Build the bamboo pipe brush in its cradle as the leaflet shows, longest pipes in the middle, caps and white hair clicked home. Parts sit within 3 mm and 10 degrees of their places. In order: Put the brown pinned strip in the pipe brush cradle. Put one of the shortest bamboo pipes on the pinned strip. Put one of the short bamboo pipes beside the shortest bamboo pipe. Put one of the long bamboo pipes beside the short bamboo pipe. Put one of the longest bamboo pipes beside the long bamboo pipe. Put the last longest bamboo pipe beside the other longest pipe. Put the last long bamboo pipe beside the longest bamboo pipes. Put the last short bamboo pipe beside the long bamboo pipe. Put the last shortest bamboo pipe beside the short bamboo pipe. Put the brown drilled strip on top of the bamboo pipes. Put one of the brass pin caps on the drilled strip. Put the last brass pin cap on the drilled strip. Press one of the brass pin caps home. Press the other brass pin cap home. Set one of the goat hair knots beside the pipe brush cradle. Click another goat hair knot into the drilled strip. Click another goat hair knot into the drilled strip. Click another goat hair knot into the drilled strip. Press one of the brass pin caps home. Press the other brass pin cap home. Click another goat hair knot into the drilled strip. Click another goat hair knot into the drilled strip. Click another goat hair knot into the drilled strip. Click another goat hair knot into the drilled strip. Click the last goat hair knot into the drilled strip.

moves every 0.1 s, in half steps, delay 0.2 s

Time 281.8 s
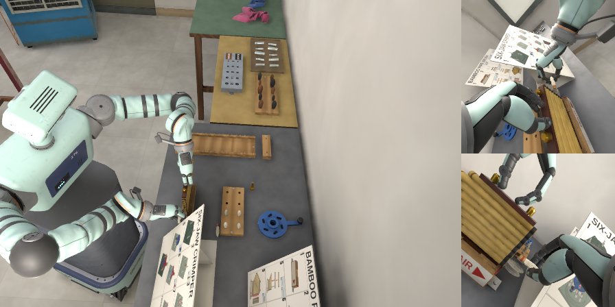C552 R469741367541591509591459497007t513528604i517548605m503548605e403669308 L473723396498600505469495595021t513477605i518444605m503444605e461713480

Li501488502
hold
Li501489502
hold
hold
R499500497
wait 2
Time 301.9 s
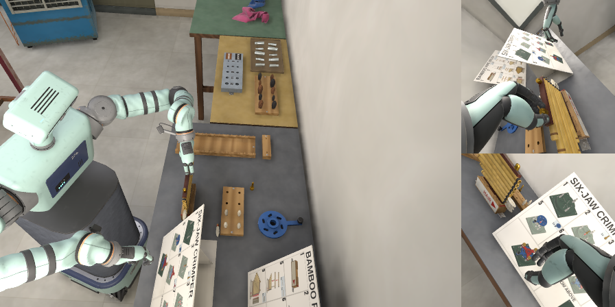C552 R443735328501600500599499517021t513523604i518556606m503556605e364657289 L473722405500600500469500595008t512470605i518448605m503451605e457714491

Lm500506500
Lt501492498i500505499m500502499
Lt501486496i499509498m500502498
Lt501489497i499507498
Lt501492497i499506498
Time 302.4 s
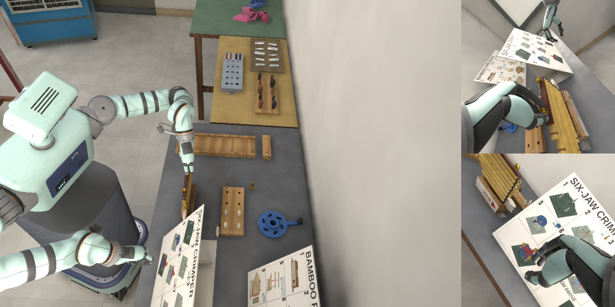C552 R443735328501600500599499517021t513523604i518556606m503556605e364657289 L474722405500600500469500595004t513469604i518447605m503456605e457714491

L498494499t501491497i500507498
Lt501489496i500508497
L497492501
Li499509497m501502499
L497494501
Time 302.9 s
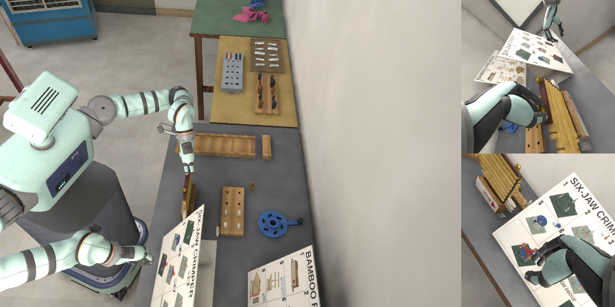C552 R443736328501600500599499517021t513523604i518556606m503556605e364657289 L474722405499600500469500595002t512467604i518447605m503456604e457714491

hold
hold
L497498501
L497500501
L497500501
L497500501t502490497m499500500
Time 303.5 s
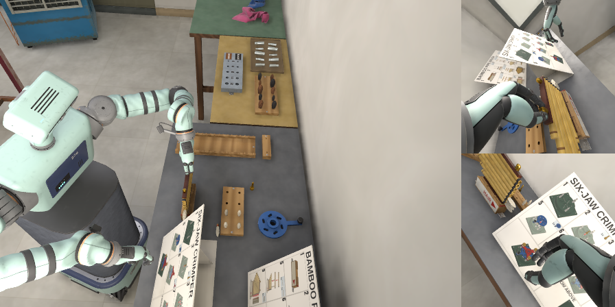C552 R443735328501600500599499517021t513523604i518556606m503556605e364657289 L474722405500600500469500595002t512466604i518447605m504457604e457714491

hold
hold
hold
hold
Lt501495498i500505499
Lt500500499i501500500
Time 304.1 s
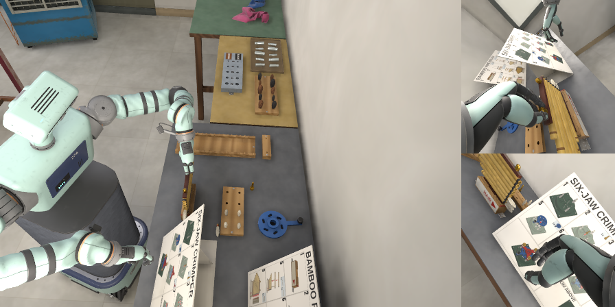C552 R443735328501600500599499517021t513523604i518556606m503556605e364657289 L473722405500600500469500595002t513466604i518447605m503457604e457714491

Lt500501500i500499500m500499500
Lt500501500i500498500m500498500
Lt500502500i499498500m500497500
Lt500502500i500497500m500496500
Lt500509500i500494500m500490501
Lt500509500i500496500m500487501
Lt500507500i500499500m500491501
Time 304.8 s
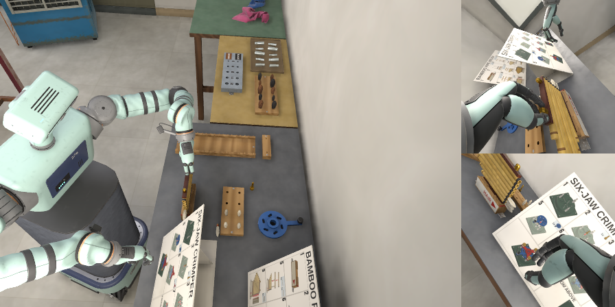C552 R443735328501600500599499517021t513523604i518556606m503556605e364657289 L473722405500600500469500595008t513470604i518444606m503454604e457714491

Lt500502500i500502500m500496501
L500486500i500503500
L503464499497498501500m501501500
L518462494494492506500
L541480487490484513500e509508477
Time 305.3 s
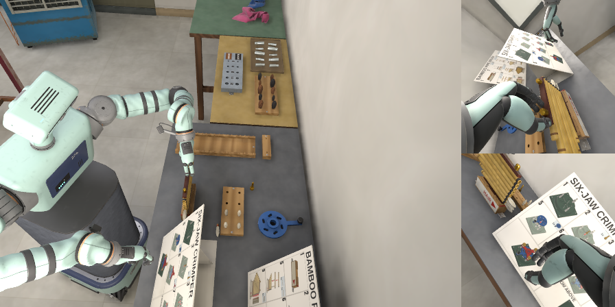C552 R443735328501600500599499517021t513523604i518556606m503556605e364657289 L474722405499600500469500595022t512478605i518442606m503443606e457713490

L557496483485480517500e510526473
L564506483481478519500
L564510483481476519500
L564510483481476519500
L563510482481476519500
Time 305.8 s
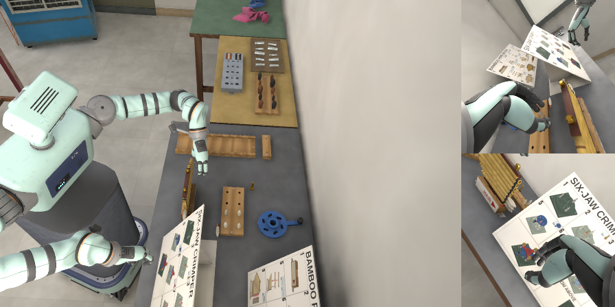C552 R443736328501600500599499517021t513523604i518556606m503556605e364657289 L485718401487598488456505590021t512477605i518444606m504444605e459715486

L563512482481474519500
L563514482482474517500
L563516482482476517500
L559524484481476519500
L554538484481476519500
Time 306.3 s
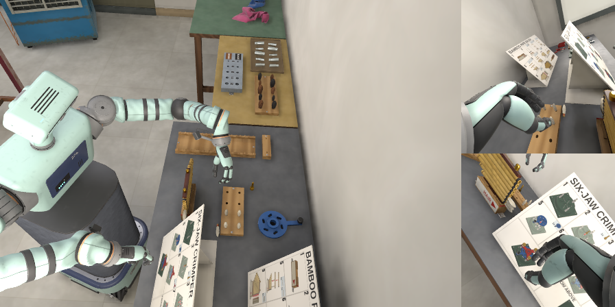C552 R443735328501600500599499517021t513523604i518556606m503556605e364657289 L503721396473591468435508576021t512477605i518444606m504444605e460720478

L549552485482476517500
L545566488482474517500
L541576490484476518500
L534580490484478518500
L526572492486480515500
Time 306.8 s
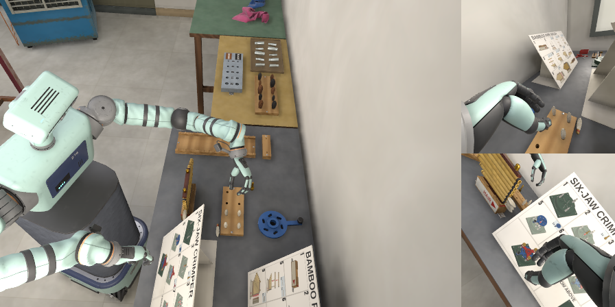C552 R443735328501600500599499517021t513523604i518556606m503556605e364657289 L518733390466578447419505559021t513477605i518444606m504444605e460727471

L516554496489484510500
L508532498494490506500
L503512499
hold
hold
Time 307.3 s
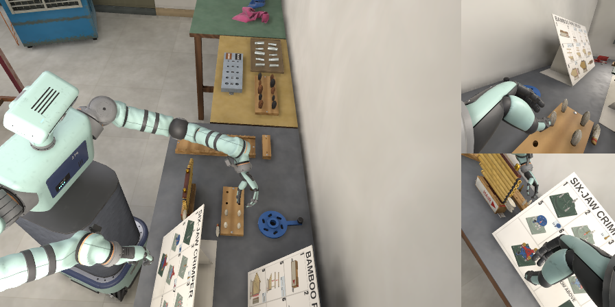C552 R443735328501600500599499517021t513523604i518556606m503556605e364657289 L525750388466567434411499546021t513477605i518444606m504444605e458736467

hold
hold
hold
L496494502
hold
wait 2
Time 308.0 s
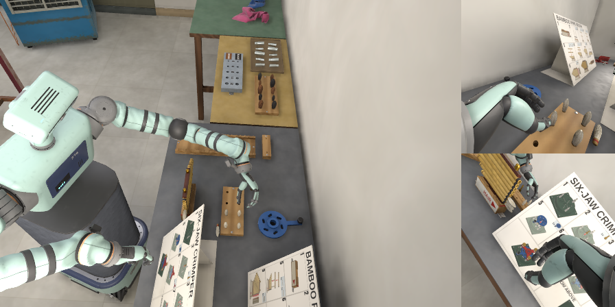C552 R443735328501600500599499517021t513523604i518556606m503556605e364657289 L525750388466567434411499545021t513477605i518444606m504444605e458736467

L489508487498500499500
L483520473
L482524472
L484520476
L489510487
hold
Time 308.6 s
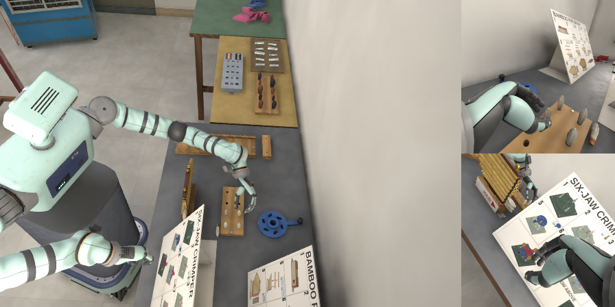C552 R443735328501600500599499517021t513523604i518556606m503556605e364657289 L522754384466567433411500545021t513477605i518444606m504444605e456739465

hold
hold
Lt500495500i500506500m500505500
hold
Lt500495500i500506500m500505500
Lt500495500i500507500m500505500
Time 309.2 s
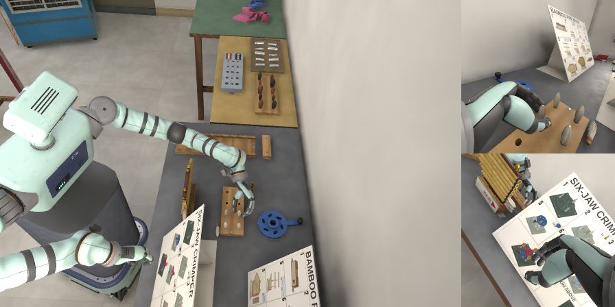C552 R443735328501600500599499517021t513523604i518556606m503556605e364657289 L521756382466566433411500545019t513477605i518445606m504445605e456740464

Lt500495500i500506500m500505500
Lt500495500i500507500m500505500
Lt500497499i500503499m500501499
Lt501492497i499505497m500502498
Lt501487495i499508496m500503498
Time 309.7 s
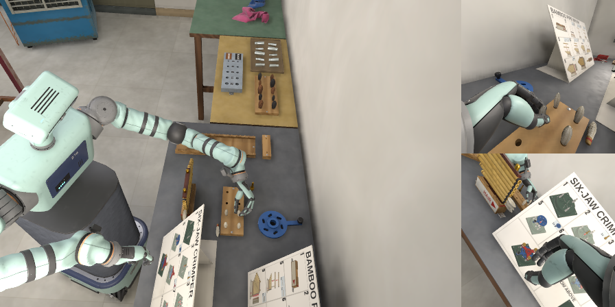C552 R443735328501600500599499517021t513523604i518556606m503556605e364657289 L521756382466566433411500545007t513472605i518453607m504451606e456740464

Lt502486495
L497484501t501486495i499508496m500505498
L497462501t501487496i499508497
L493438500505500499500
L486416501513498494500
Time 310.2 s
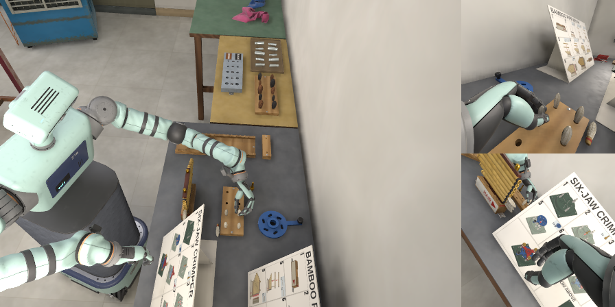C552 R443736328501600500599499517021t513523604i518556606m503556605e364657289 L521755382466566433411500545005t513470604i518454605m504451605e456740465

L477406500522496490500t501489496i500507497e521450508
L469406500530494490500t501487496i500508497
L466410498532494489500
L464410497533494488500
L459416498533496488500
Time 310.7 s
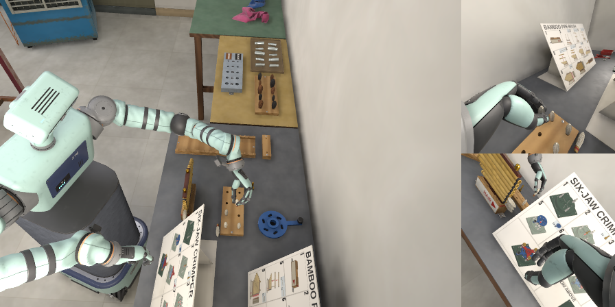C552 R443736328501600500599499517021t513523604i518556606m503556605e364658288 L517734382473578444409499542004t513470604i518455605m503451605e461728468

L449424499532496489500
L437438499532494489500
L423450500535494489500
L409464499535494489500
L398478498532496489500
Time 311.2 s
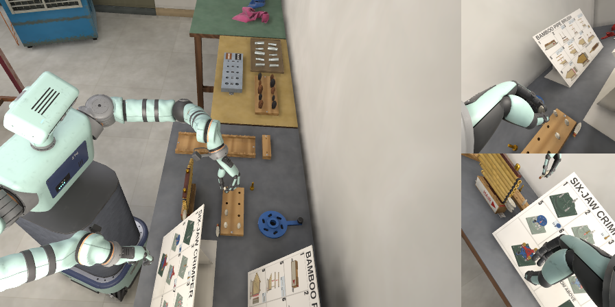C552 R443736328501600500599499517021t513523604i518556606m503556605e364658289 L505715383486594469407497536004t513469605i519455605m503451605e465708466

L395488499530496493500
L392494500530496493500
L392502500529496492500
L392512500529496492500e487432457
L404532500527496493500
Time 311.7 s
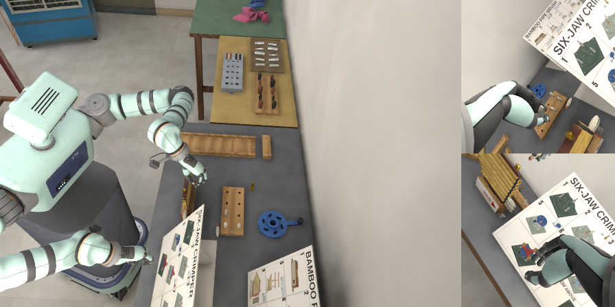C552 R443736328501600500599499517021t513523604i518556606m503556605e364658289 L479710384498600498405499530004t513469605i519455605m503451605e464688463

L422558501525496494500
L445580502521496496500
L470594503514498499500e509536459
L484600504510498499500e518560471
L491602504505498499500
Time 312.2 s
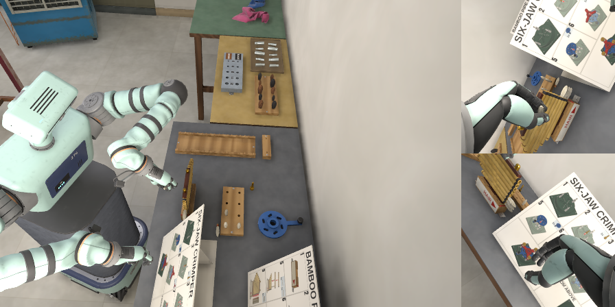C552 R443735328501600500599499517021t513523604i518556606m503556605e364657289 L458720384506598519403501526004t513469605i519455605m503451605e460675450

L492598505505500499500
L492594505505500499500e508572479
L492582502504500498500e506570483
L494562499503500499500e502556485
L497542498e501542491
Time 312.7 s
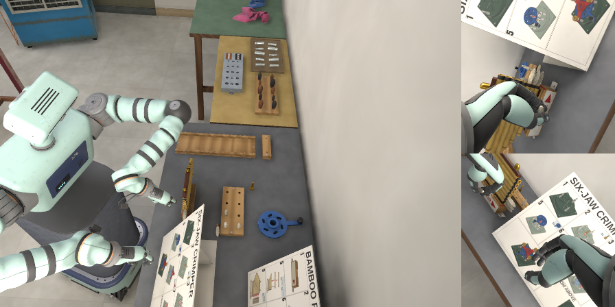C552 R443735328501600500599499517021t513523604i518556606m503556605e364657289 L455751385507596529403500524004t513469605i519455605m503451605e464691442

L498528496e500532496
L497516498e499522497
Le500512500
L498500503
hold
